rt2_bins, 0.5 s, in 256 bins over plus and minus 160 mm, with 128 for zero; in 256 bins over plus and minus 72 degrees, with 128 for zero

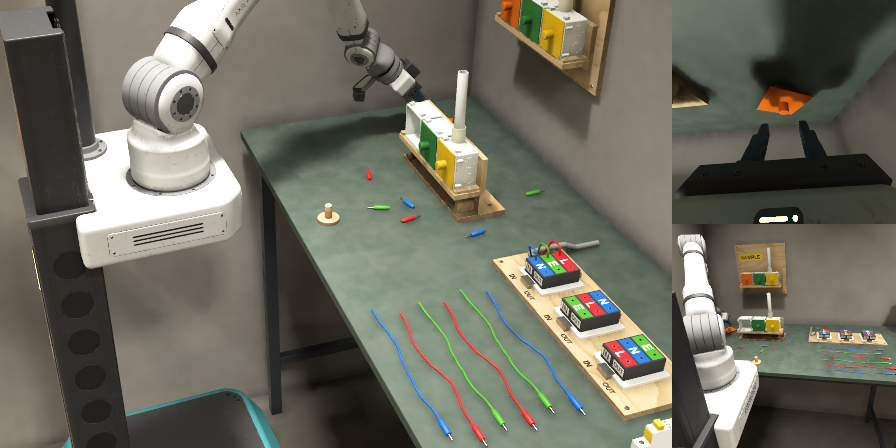R 706 235 67, 71 -5 -70, 7 100 0, 42. Base. Camera -233 -1553 1015, 31 78 -54, 93 -37 0

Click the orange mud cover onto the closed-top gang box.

0 135 128 114 128 128 129 187 128 128 128
